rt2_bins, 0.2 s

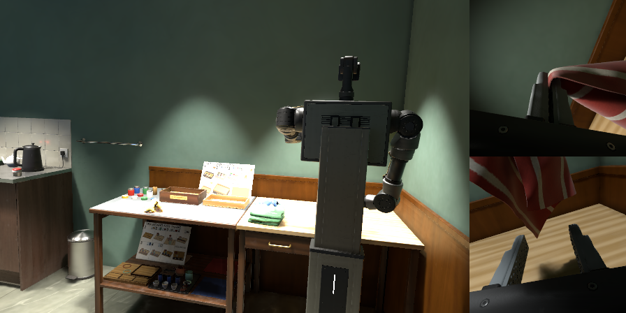R 545 -61 996, 99 -15 -4, -15 -99 0, 50. L 625 -44 1333, 98 -5 -20, -20 -6 -98, 2. Base. Camera -1503 40 1423, 95 29 -12, 29 -96 3

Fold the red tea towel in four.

0 128 128 128 128 128 128 139 128 128 128 128 128 128 247 128 128 128
